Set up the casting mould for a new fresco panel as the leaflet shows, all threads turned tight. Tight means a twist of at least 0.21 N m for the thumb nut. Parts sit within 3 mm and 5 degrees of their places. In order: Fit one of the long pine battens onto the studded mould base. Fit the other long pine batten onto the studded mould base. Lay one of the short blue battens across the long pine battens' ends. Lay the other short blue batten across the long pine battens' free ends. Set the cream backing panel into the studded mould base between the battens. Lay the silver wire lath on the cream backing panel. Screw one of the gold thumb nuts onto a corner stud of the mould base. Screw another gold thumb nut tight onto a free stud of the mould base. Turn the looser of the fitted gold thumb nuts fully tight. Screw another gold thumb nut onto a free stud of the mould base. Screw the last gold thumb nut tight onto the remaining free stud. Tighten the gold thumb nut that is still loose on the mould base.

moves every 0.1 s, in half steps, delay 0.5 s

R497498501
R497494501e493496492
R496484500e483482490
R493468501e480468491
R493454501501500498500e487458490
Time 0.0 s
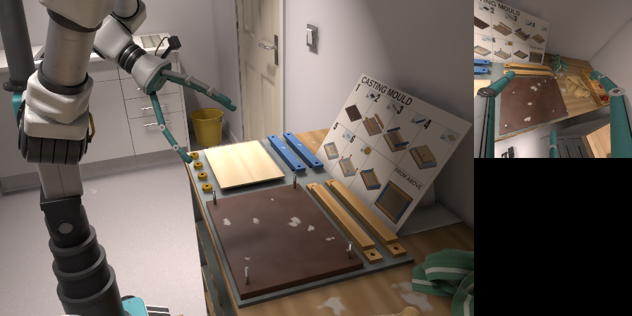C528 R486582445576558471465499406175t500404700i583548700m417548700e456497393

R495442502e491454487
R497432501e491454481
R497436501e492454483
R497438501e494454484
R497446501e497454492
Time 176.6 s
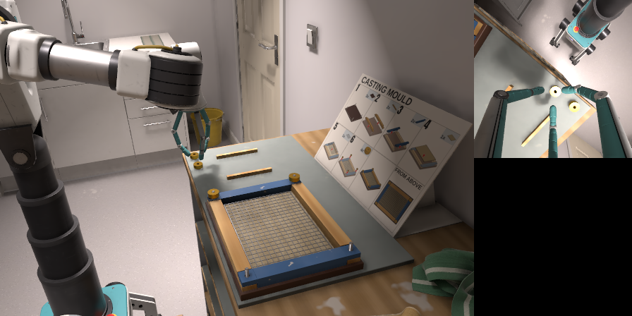C528 R463639522500600499453500588043t500472699i524514699m476514699e468553431

R497500501
R497506501
R497518503
R495534502
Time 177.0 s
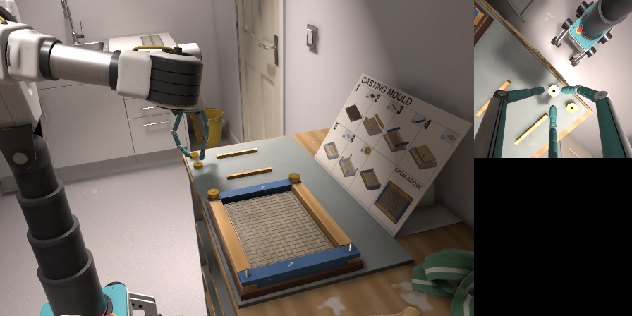C528 R463639522500600500449500586043t500472699i524514699m476514699e468554432

R495546502t500503500i498499500m502499500
R495544502t500505500i496498500m504498500
R497534501t500505500i496498500m504498500
R497518503t500505500i496498500m504498500
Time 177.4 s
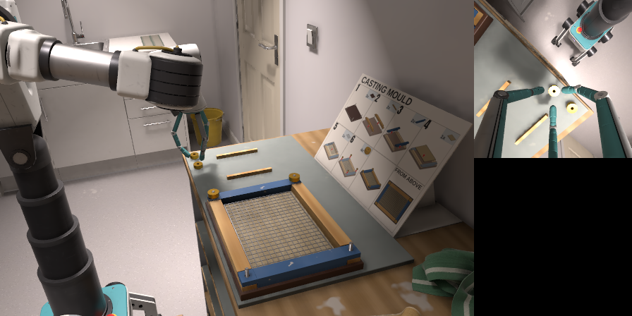C528 R463640522500600500449500586043t500472699i524514699m476514699e468554432

Rt500505500i496497500m504498500
Rt500505500i496497500m504498500
R497498501t500505500i496498500m504498500
Rt500501500i499499500m501499500
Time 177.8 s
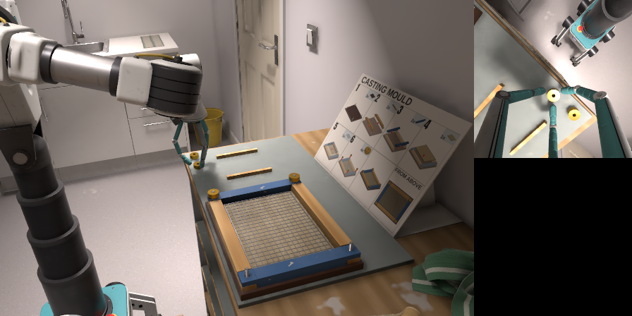C528 R463647522500600500449500586036t500476699i521513699m479513699e467558432

Rt500505498i492495497m508495497
Rt500510496i485491494m514491494
Rt500514495i482490493m517490493
Rt500513496m516491494
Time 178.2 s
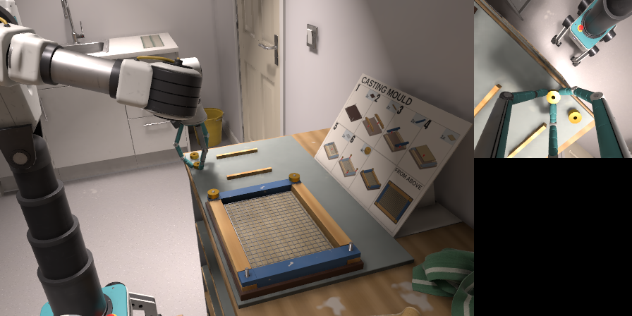C528 R463649522500600500449500586027t500481700i517510700m482511700e467559433

R497496501t500512496
R498484499
R500466496500498500500
R506438478500492500500
R511420452500482500500
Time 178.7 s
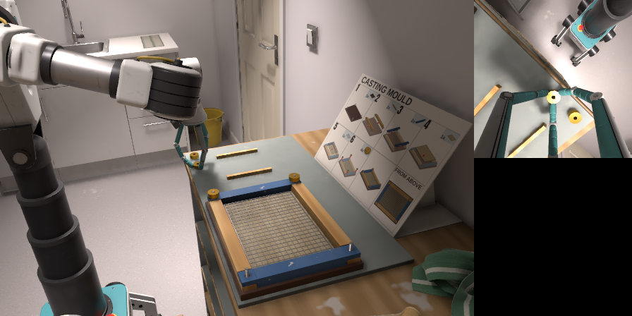C528 R463649522500600500449500586023t500483699i516509699m484509699e467559432

R521422411500470500500
R530438377500458500500e488442378
R537464352497448501500
R541482338497442501500
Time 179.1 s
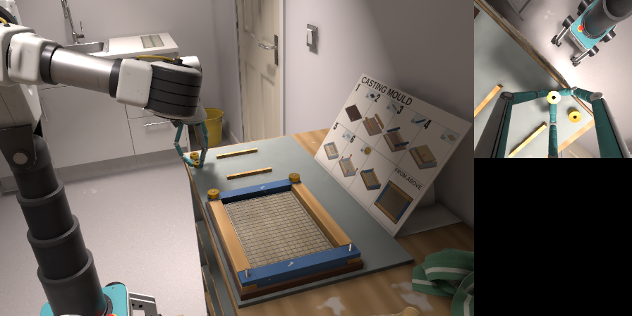C528 R463647522500600500449500586023t500484698i516510699m484509699e467558432

R541492334497440501500i483489493m517492494
R542494332500440500500
R542494332500440500500
R542496332500438500500e413476368
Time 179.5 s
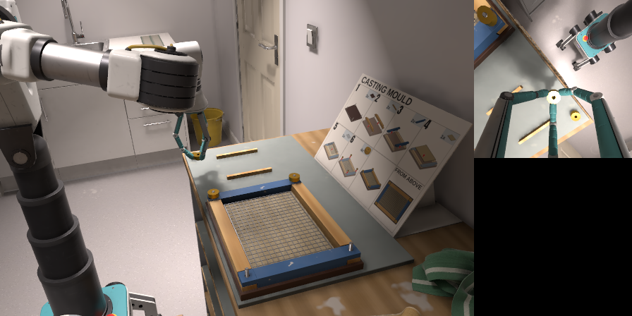C528 R466635510500600501437500577023t500484698i516510699m484509699e467550418

R542496332498438499500e408474379
R542496332498438499500e405474390
R543494335498440499500
R542494332498440499500
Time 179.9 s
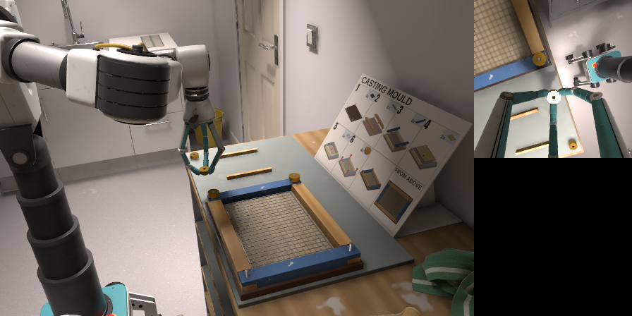C528 R473633481500600500414500551023t500484698i517509699m484510699e458544392

R544494333498438499500
R544494333498438499500
R541494338498440499500
R539494348499444497500t500511497i482491494m515491495
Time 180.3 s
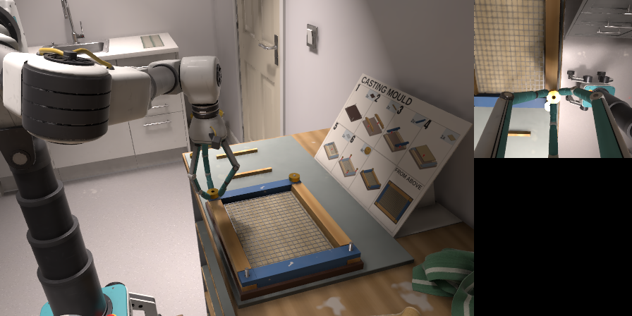C528 R481632452500600501402500518023t500484698i517509699m485510699e443540371

R529496379499456497500
R520496413498468499500
R508496453498482499500i482490493
hold
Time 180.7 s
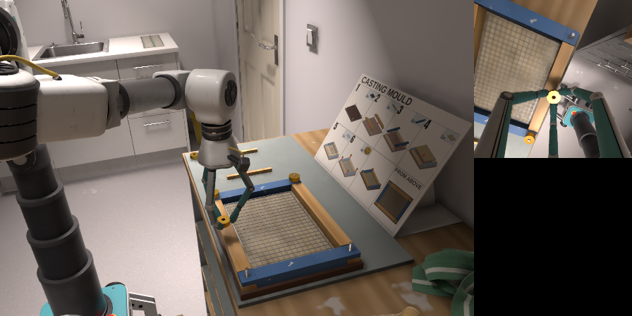C528 R488632423499600500402499482023t500484698i517509699m485510699e427538357

hold
Rm516492494
hold
R499498502
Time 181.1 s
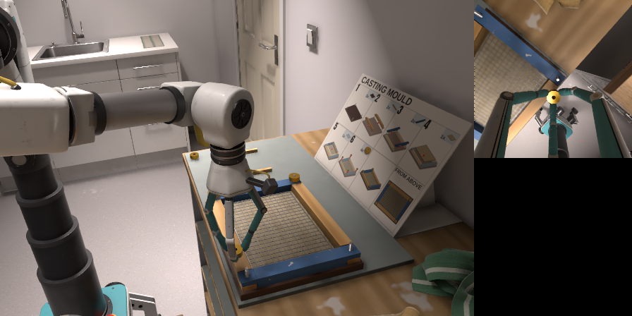C528 R494632400500600500410500456023t500484699i516510699m484510699e418537352

R509500495500494500500
R519502491500490500500
R523504488500488500500
R519506493500490500500
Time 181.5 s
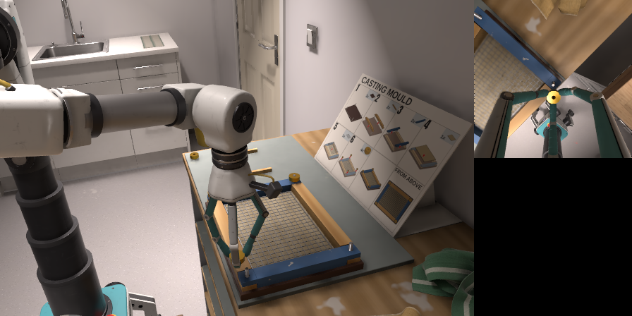C528 R495631397500600500412500452023t500484699i516510699m484510699e417537352

R509506495
R503506499
R498508499
R497512501
R497518501m517493495
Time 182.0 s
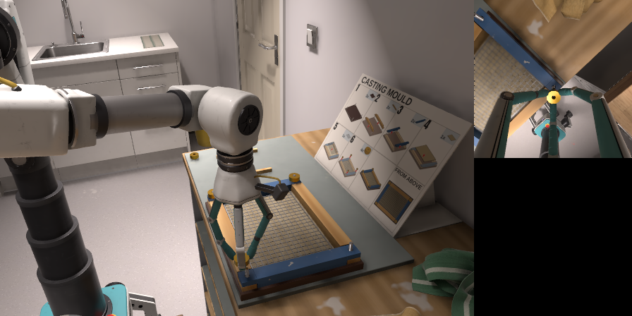C528 R497632396500600500414500449023t500484699i516510699m484510699e419537352

R497522503
R497516503e507498503
hold
hold
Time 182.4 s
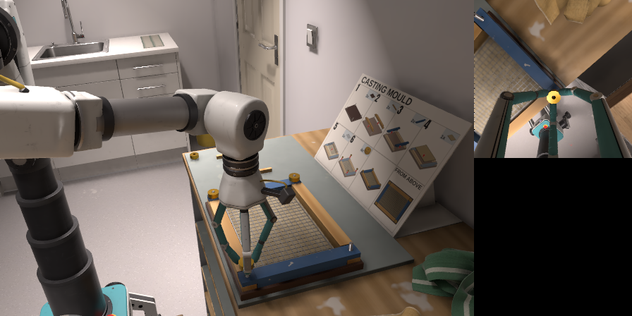C528 R499634395500600500416500446023t500484699i516510699m484510699e420538353

hold
hold
R497500501500548500500t500517494i473486488m523487490
R497500501500598500500t500518493i471484487m525486489
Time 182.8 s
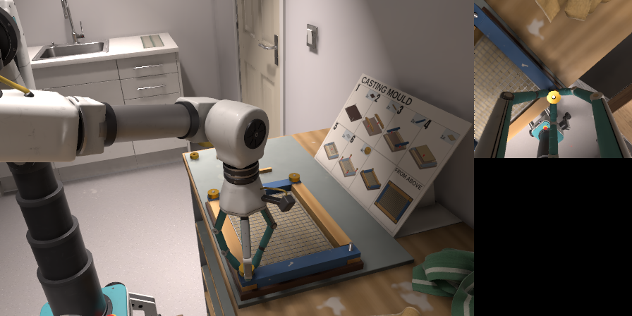C528 R499638395500600500416500446023t500484699i517509699m485510699e421538353

R497500501500638500500t500519493
R497500503500650500500i471485488
R497500503500654500500
R497500503500654500500i471486488
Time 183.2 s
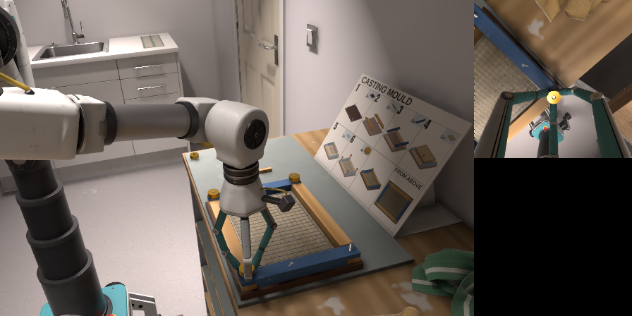C528 R499638395500600500416500446023t500484699i517509699m485510699e421538354

R495500502500654500500e503494499
R494500504500652500500
R496500505500652500500
R496500505500654500500
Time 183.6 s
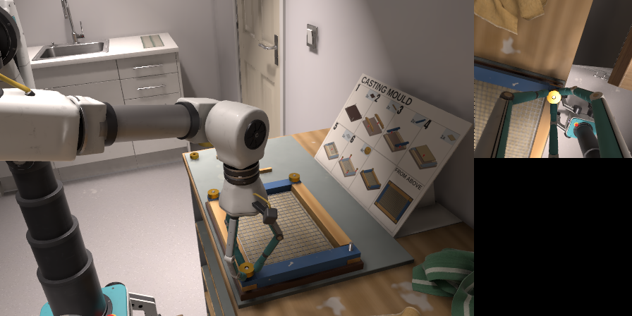C528 R499638395500600500400500509022t500484698i517509699m486510698e421538354

R496500505500654500500t501519493i470487487
R496500505501654498500
R495500506501652498500
R497500505501654498500
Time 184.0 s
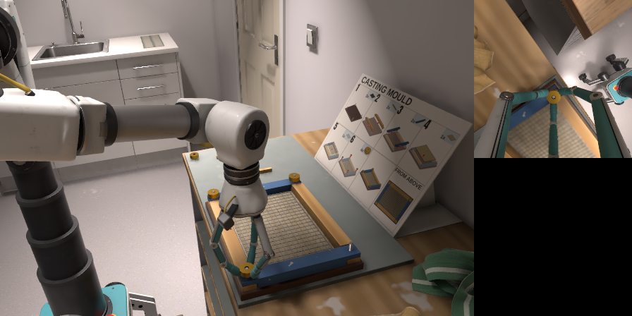C528 R499638395500600500445501583022t500484698i517508699m486510698e421538354

R497500505502654501500
R499500506502654501500e504498502
R499500506500652500500
R499500506501652498500
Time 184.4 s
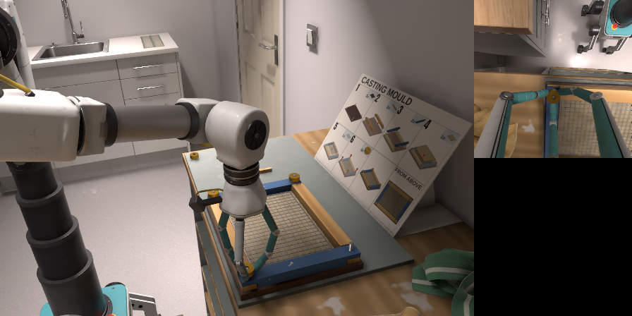C528 R499638394500600499531501595022t500483698i516509698m485509698e421538353

R499500506501652498500
R499500506501654498500
R500500504500654500500
R500500504500654500500e504500502
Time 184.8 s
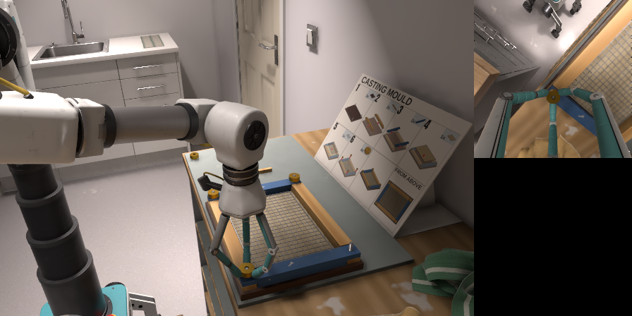C528 R499638394500600500594500535022t500483698i516509698m485509698e421539353

R500500504500654500500t501519494i472485488m527488489
R501500503501654498500
R499500502501652498500
R499500502501644498500t501514496i479488492m520490493
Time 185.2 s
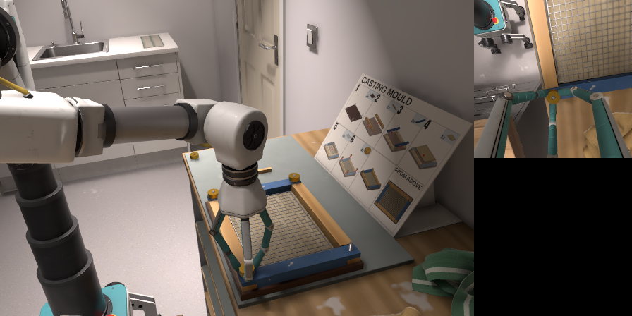C528 R499638395500600500586500449022t500484698i515509698m484509698e421539353

R499500502500606500500t500505499i493496498m507496498
R499500502500562500500t500499500i500501500m499500500
Rt500499500i500501500m499500500
Rt500498500i500501500m498500500
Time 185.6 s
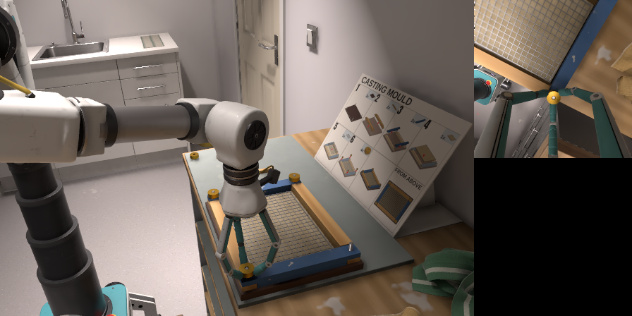C528 R499638395500600500514500401022t500484698i515510698m484510698e421539354

Rt500498500i501501500m498501500
Rt500497500i502501500m498501500
hold
R497496503500492500500t500497500i502501500m499501500
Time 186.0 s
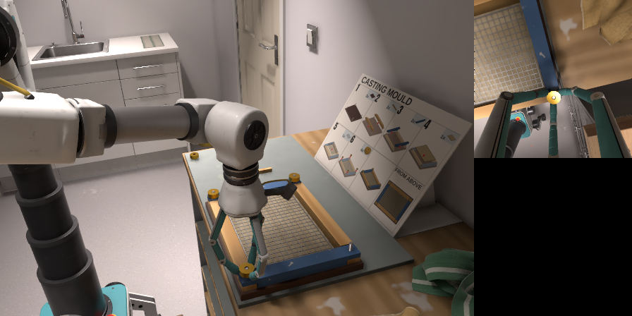C528 R499638395500600500449500414025t500483698i517510699m484510699e421539354

R497496501500450500500t500497500m498501500e503492499
R496494500500402500500t500497501
R497494501500366500500i501500501
R496494500500352500500
R496496500500350500500i501500500
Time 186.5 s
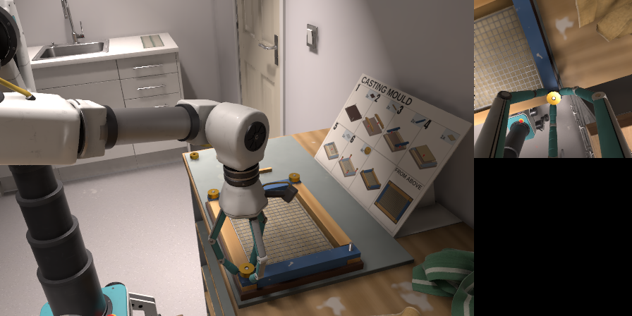C528 R499638395500600500446500416031t500479698i519512699m481511699e421539353

R497496501500348500500
R497496501500348500500m500500501
R497496501500348500500
R497496501500348500500e502496501
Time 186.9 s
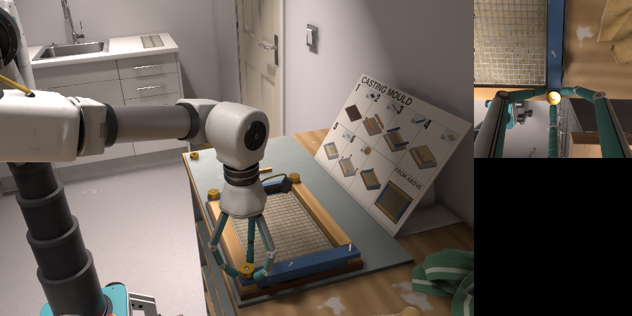C528 R499638395500600500488500401036t500475699i521512699m479512699e421538353

R497496501500348500500
R499496502500348500500
R499498502500348500500
R497498501500348500500
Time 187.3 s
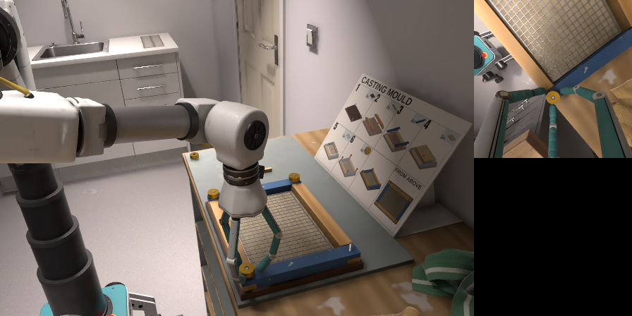C528 R499638395500600500570500428037t500475699i522512699m479513699e421539353

R497498501500348500500
R497496503500348500500e503494499
R497496503500348500500
R498496504500348500500
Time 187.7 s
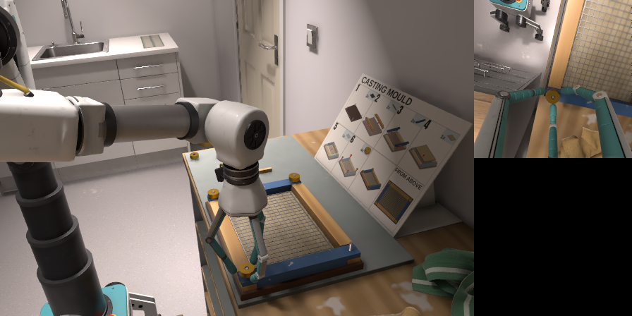C528 R499638395500600500600500510037t500475699i522513699m479513700e421538353

R497498501500348500500
R496498500500348500500
R497498501500346500500
R497496501500346500500
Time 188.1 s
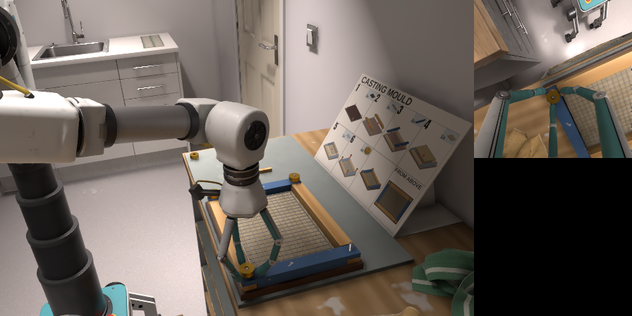C528 R499638394500600500554500584037t500475699i522513699m479513700e421539353

R497496503500348500500
R497496501501348498500e501494498
R497496501501348498500
R497496501501348498500
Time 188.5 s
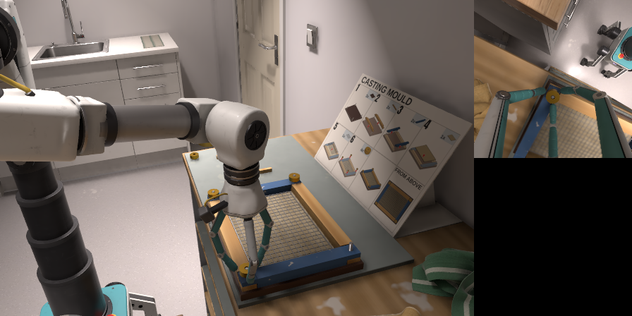C528 R499638395500600500468500595037t500475699i522513699m479513700e421538353

R497498503500356500500t500503500i498499500m503498500
R497498503498394499500t500505500i496498500m505497500
R497498501498440499500t500505500i496498500m505497499
Rt500505500i496498500m504498499
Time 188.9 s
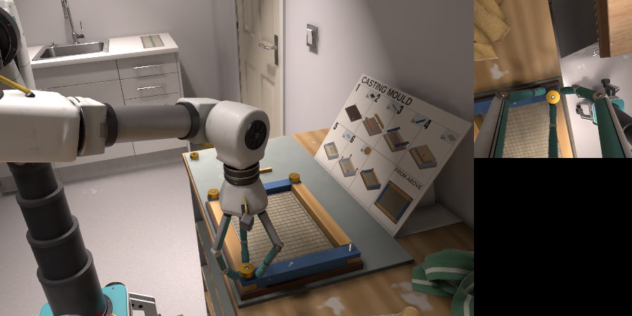C528 R499638395499600500406500534037t500475699i522513699m479513700e421538353

R497496501500494500500t500501500i500499500m501499500
Rt500508498i491494497m511494497
Rt500515494i481489492m521488492
Rt500518493i477487491m524486490
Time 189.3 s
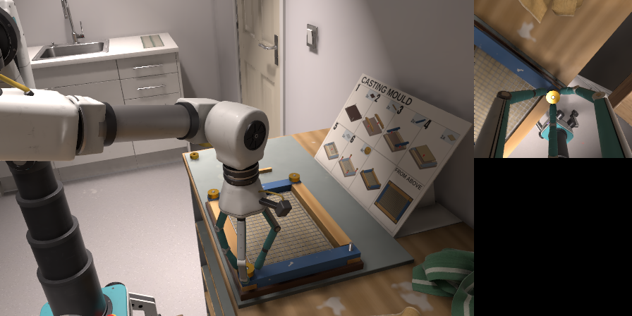C528 R499638395500600500412500453031t500478699i520512699m481511700e421538353

R497496501500508500500t500515494i481489492m521488491
R497496501500550500500
R497496501500598500500t500515495i480488492m522487491
R497496501500634500500t500517494i478487491m523485490
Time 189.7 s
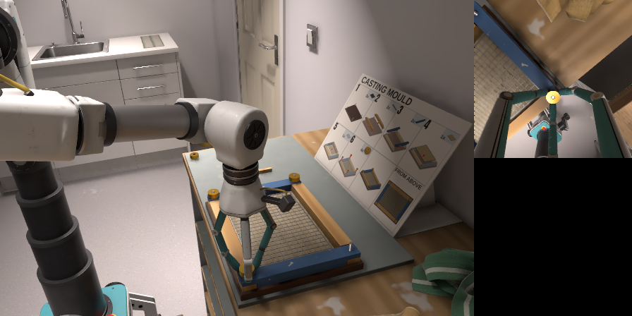C528 R499638395500600500417500445024t500482699i517510699m484509700e421538353

R497496501500648500500t500518494i477487490m523484489
R497496501498652499500e502498501
R497496501498654499500
R497496501498652499500
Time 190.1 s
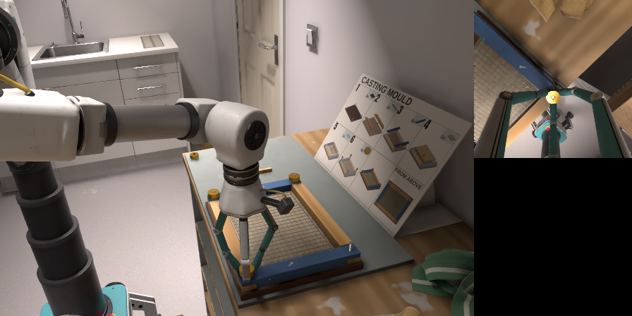C528 R499638395500600500410500457023t500483698i516510699m485510699e421538353

R497496501501652498500
R497496501501652498500
R497496501500652500500i476487491m523483490
R497496503500652500500e504494500
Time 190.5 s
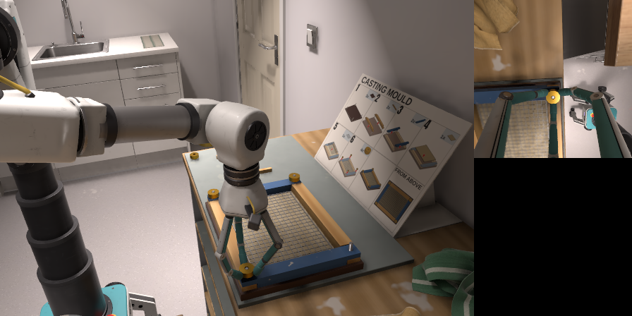C528 R499638395500600500409500541023t500483698i516509698m486509699e421539353

R497496503500652500500
R497496503500654500500
R497496503500654500500
R497496503500652500500i478487491m522483489
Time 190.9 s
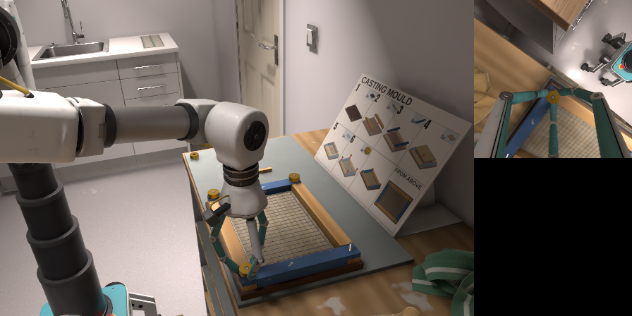C528 R499638395500600500475500597022t500483698i516509698m486509699e421539353

R497496503500652500500
R497496503500652500500
R497496503500652500500
R497496503500652500500
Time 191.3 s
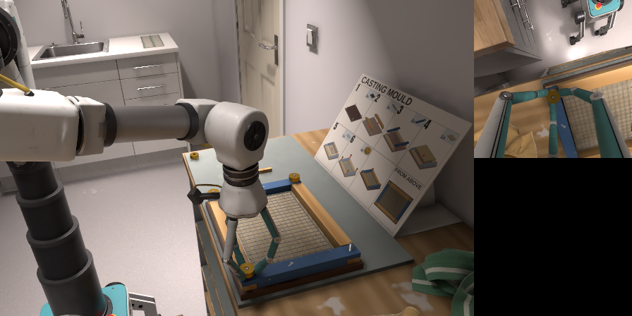C528 R499638394500600500560500580022t500482698i516509699m485509699e421538353

R497496503500652500500e502498501
R497496503500654500500
R498496504500654500500
R498496504498652499500
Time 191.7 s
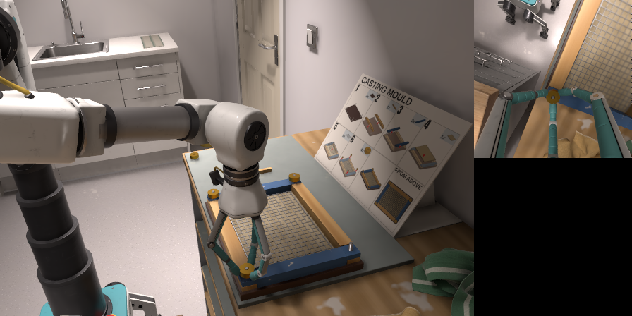C528 R499638394500600500600500503023t500483698i516510699m485509699e421539353

R498496504498652499500
R498496504498652499500
R499496502501644498500t500513496i484490494m517487493e501494498
R497496501501606498500t500504499i494496498m506495498
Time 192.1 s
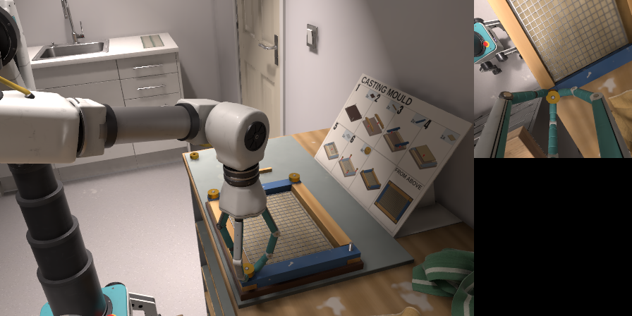C528 R499638394500600500564500423023t500483698i516510699m485509699e421539353

R497496501501560498500t500499500i501500500m499500500
Rt500499500i501501500m499500500
Rt500498500i501501500m499500500
Rt500498500i501501500m499500500
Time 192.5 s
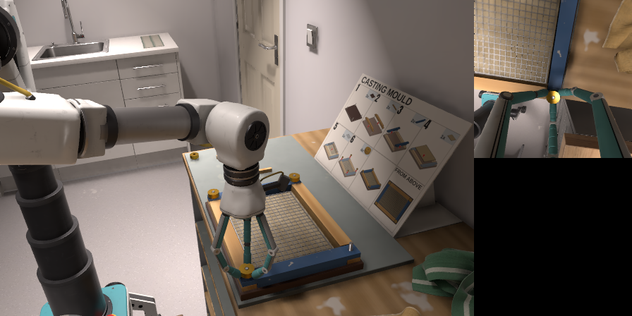C528 R499638395500600499480499402023t500483698i516510699m485509699e421539354

Rt500497500i502501500m498501500
Rt500498500m497501500
R497496501500492500500
R497496501500452500500t500499500i501501500m498501499
